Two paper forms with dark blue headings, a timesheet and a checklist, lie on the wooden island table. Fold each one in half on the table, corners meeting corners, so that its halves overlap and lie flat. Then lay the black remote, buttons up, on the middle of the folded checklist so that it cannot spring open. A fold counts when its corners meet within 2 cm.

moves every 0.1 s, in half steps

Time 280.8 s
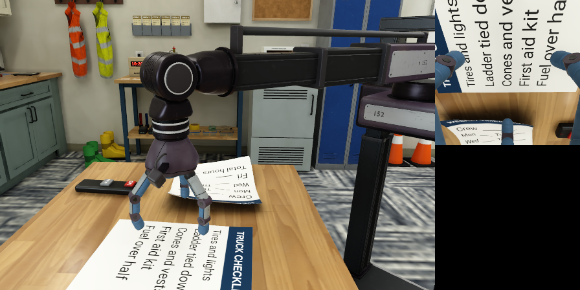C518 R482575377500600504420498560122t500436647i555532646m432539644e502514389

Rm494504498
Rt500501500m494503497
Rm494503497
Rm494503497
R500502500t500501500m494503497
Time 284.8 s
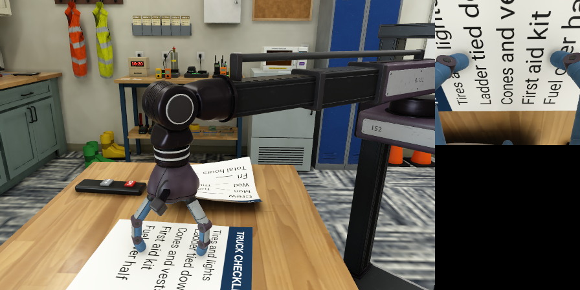C518 R482587377500600504420498560140t500441646i555532646m404556628e502525389

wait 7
R500502500
hold
hold
hold
hold
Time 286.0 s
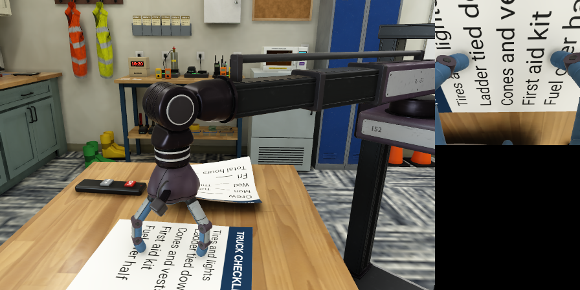C518 R482587377500600503420498560140t500442646i555532646m404556628e502526389

R500502500
R500504500
hold
hold
Ri499499501
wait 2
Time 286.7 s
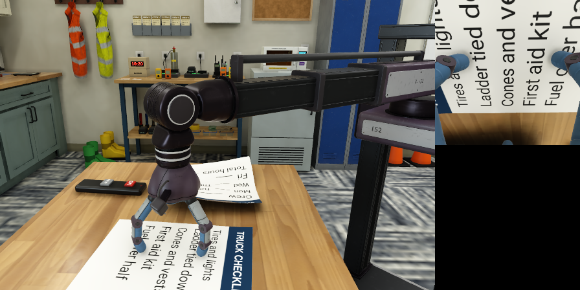C518 R482587377500600502420499560140t500442645i556533646m404556628e503526390

Rt500507501i494496501
hold
hold
Rt500506500
Ri495495501
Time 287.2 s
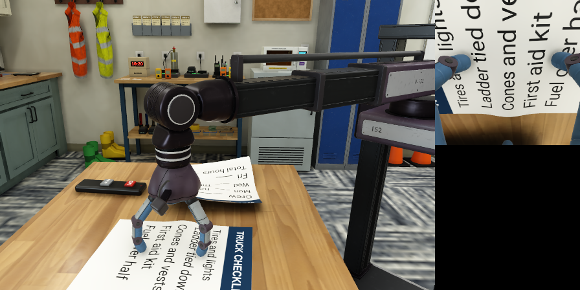C518 R482587377500600502420499560138t500444645i555533646m404556628e503526390

Rt500506500i495494501
R497502501t500506500i496493501
Ri496492501
Rt500506500
Ri495495501
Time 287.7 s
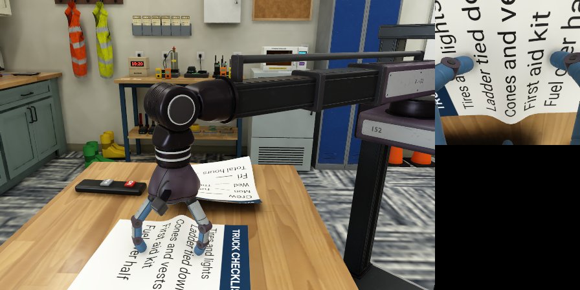C518 R482587377500600502420499560135t500448645i555531645m404556628e503526390

Rt500505500i494496501
Rt500505500i494497501
hold
Rt500504500
Rt500504500
hold
Ri494496501
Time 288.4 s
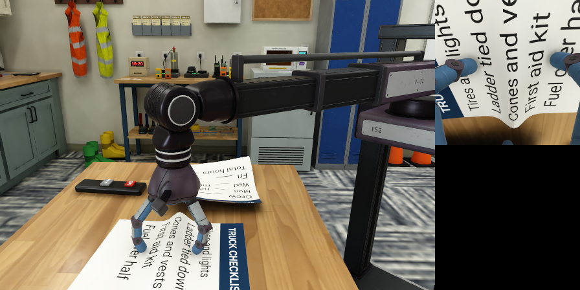C518 R482587377499600503420498560132t500452644i554532645m404556628e503526390

R499500502t500503500
Ri495495501
hold
R500500500t500501500i494496501
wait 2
Rt500508500i494497501
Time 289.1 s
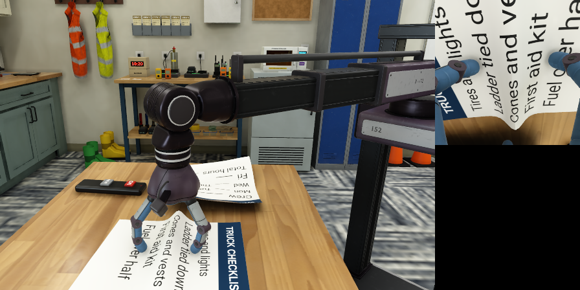C518 R482587377499600503420497560130t500455644i554530645m404556628e503526389

hold
Rt500508499i494497500
Rt500505499
Ri494497501
Ri494497500
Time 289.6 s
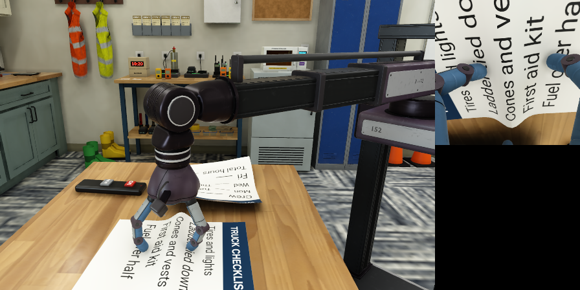C518 R482587377499600503420497560121t500464643i551530645m404556628e503526389

Ri494497500
Rt500499501
hold
hold
Rt500501501i496498501
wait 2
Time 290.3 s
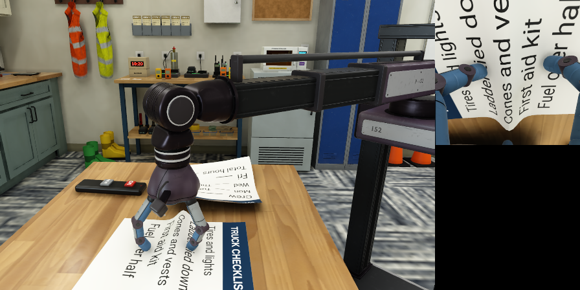C518 R482587377500600503420498560118t500465644i547528645m404556628e503526389

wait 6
Rt500498501
hold
hold
Rt500504501i491494501
hold
hold
hold
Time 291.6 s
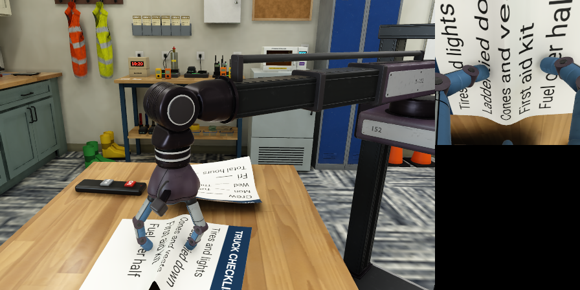C518 R482587377500600503420498560113t500468645i544526646m404556628e503526389

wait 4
Rt500499501
hold
hold
hold
R500500500
hold
hold
hold
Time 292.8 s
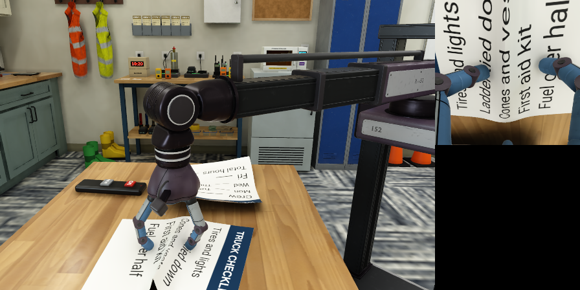C518 R482587377500600503420498560112t500469645i542525646m404556628e503526389

hold
Rt500505501i500499501
Rt500506500i492494501
Ri493495501
hold
hold
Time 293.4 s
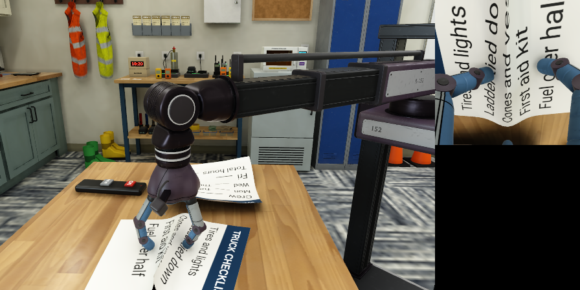C518 R482587377499600503420497560107t500475645i541525647m404556628e503526389

Rt500500501
hold
hold
Rt500499501
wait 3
R499500502
hold
hold
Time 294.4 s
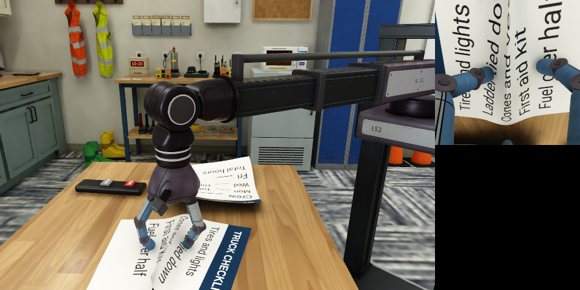C518 R482587377499600503420497560106t500474646i540524647m404556628e503526389

R500500500
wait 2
Rt500503500i490494500
Ri492495501
hold
R502500501
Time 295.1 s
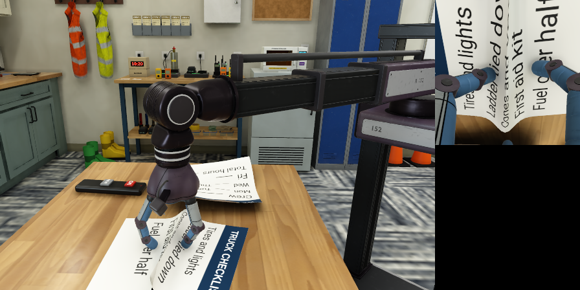C518 R482587377499600503420497560101t500477646i535521647m404556628e503525389

hold
hold
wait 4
R502498501
R502496501
hold
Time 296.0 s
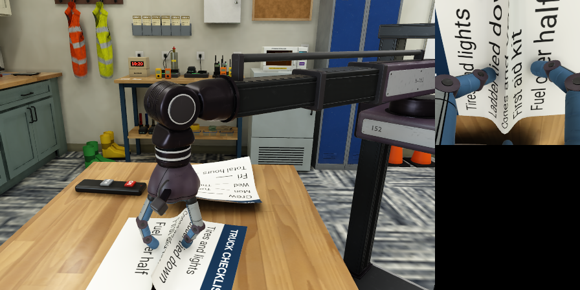C518 R482587377499600504420497560100t500477646i533520648m404556628e503525389

Ri497498500
hold
hold
Rt500502500i494496499
Ri492495500
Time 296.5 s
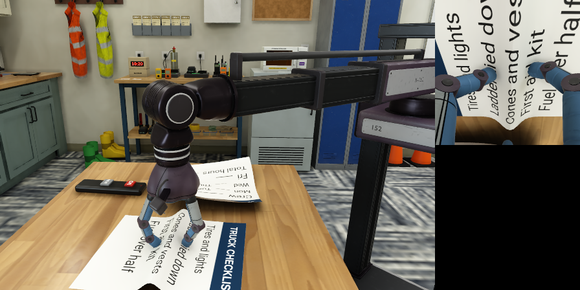C518 R482586378500600504420498560097t500477646i530518648m404556628e502525389

Ri492495500
Ri492495500
Ri491495499
hold
hold
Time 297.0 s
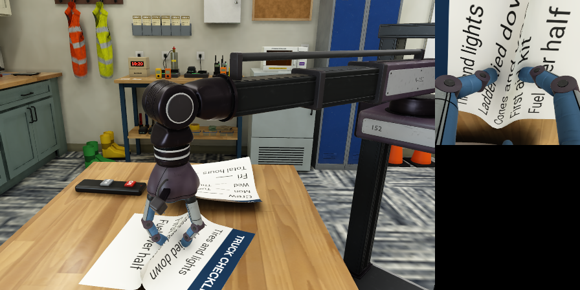C518 R482586377500600504420498560087t500478646i519511647m404556628e502525389

hold
hold
hold
Rt500509501i494496500
hold
Rt500508500i494496500
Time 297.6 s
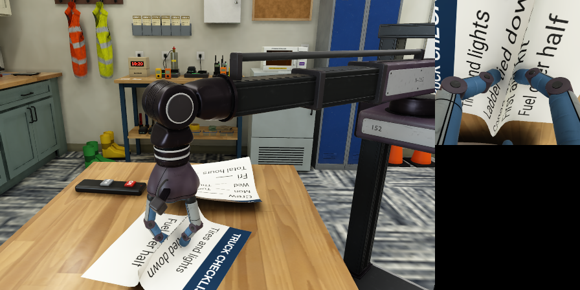C518 R482586378500600504420498560079t500484647i514508647m404556628e502525389

hold
hold
hold
hold
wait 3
R500492500e500492500
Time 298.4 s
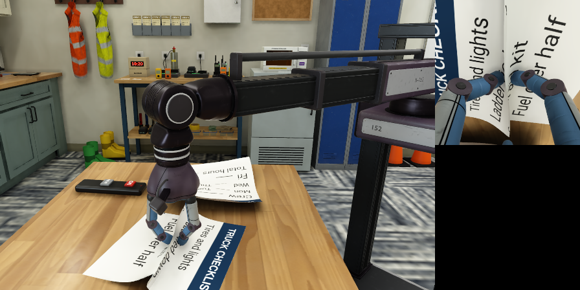C518 R482586378500600504420498560075t500488647i511506647m404556628e502525389

R500478500e500478500
R500460500e500462500
R500444500e500450500
R500432500e498446499
R500432500e498446499
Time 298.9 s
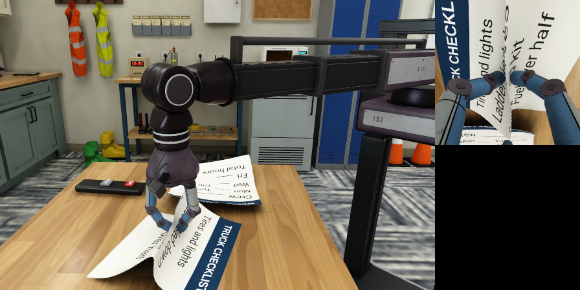C518 R482578378500600504420498560074t500488647i510506647m404556628e502517389

R500432500e500446500
R500434500e500446500
R500434500e500446500
R500432500e500446500
R500436500e500446500
